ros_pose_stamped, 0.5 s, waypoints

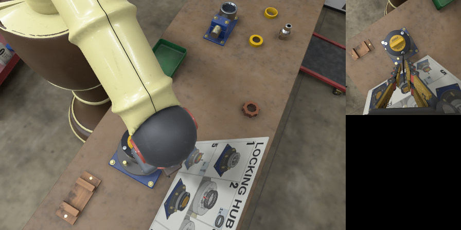R 556 -379 176, -12 8 -99, 60 80 -1, 14. Camera 629 -487 726, -13 38 -91, 94 35 1
pose: {position: {x: 0.5565, y: -0.3786, z: 0.1760}, orientation: {x: -0.315, y: -0.946, z: -0.020, w: 0.068}}
gripper: {position: 0.0140}

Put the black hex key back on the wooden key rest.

pose: {position: {x: 0.5563, y: -0.3783, z: 0.1772}, orientation: {x: -0.315, y: -0.946, z: -0.020, w: 0.067}}
gripper: {position: 0.0000}
